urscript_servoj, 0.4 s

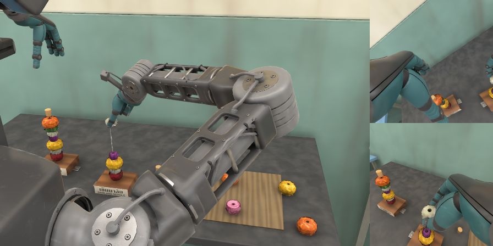R joints 119 38 -112 105 90 -38 72, 561 -7 233, -8 49 -87, 98 18 1, 15, tips 15 26 125, 15 68 126, 6 44 68, -10 41 60. L joints 115 39 -75 94 81 -98 54, 545 148 414, 0 0 -100, -100 0 0, 96, tips 15 12 123, 21 -106 124, 4 -106 125, -13 -107 122. Torso joints 245. Base. Camera -303 -411 681, 88 19 -44, 21 -98 -1
servoj([2.0717, 0.6686, -1.9506, 1.8406, 1.5693, -0.6696, 1.2612]) # right
rq_move(215) # right
set_thumb([0.015, 0.026, 0.125]) # right
set_index([0.015, 0.068, 0.126]) # right
set_middle([0.006, 0.044, 0.068]) # right
set_ring([-0.010, 0.041, 0.060]) # right
servoj([2.0078, 0.6748, -1.3139, 1.6488, 1.4171, -1.7069, 0.9425]) # left
rq_move(0) # left
set_thumb([0.015, 0.012, 0.123]) # left
set_index([0.021, -0.106, 0.124]) # left
set_middle([0.004, -0.106, 0.125]) # left
set_ring([-0.013, -0.107, 0.122]) # left
set_torso([0.245])
set_base([0.000, 0.000, 0.0000])

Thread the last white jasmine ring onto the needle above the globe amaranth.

servoj([2.0509, 0.6542, -1.9653, 1.8519, 1.5113, -0.6466, 1.3142]) # right
rq_move(254) # right
set_thumb([0.016, 0.032, 0.124]) # right
set_index([0.015, 0.062, 0.125]) # right
set_base([0.000, 0.000, -0.0001])
